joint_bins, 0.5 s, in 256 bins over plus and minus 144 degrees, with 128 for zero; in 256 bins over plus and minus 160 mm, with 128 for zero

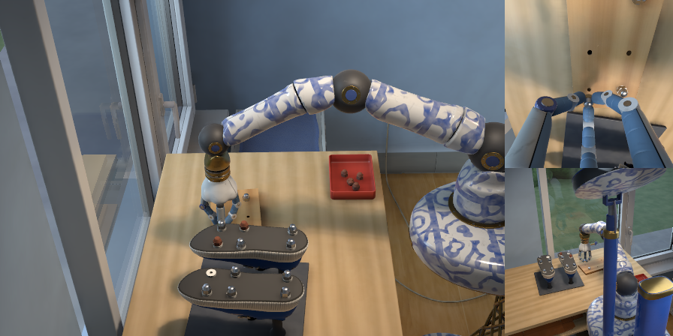R joints 13 64 24 54 -23 65 -149, 683 -27 62, 1 1 -100, -92 40 -1, 13, tips 0 -15 146, 11 7 145, -14 7 146. Torso joints 588. Base. Camera 473 1354 1278, 7 -80 -60, -100 -5 -6

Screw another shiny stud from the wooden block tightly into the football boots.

126 121 131 125 129 137 124 0 128 130 127 126 127 126 130 126 126 128 128 128 128
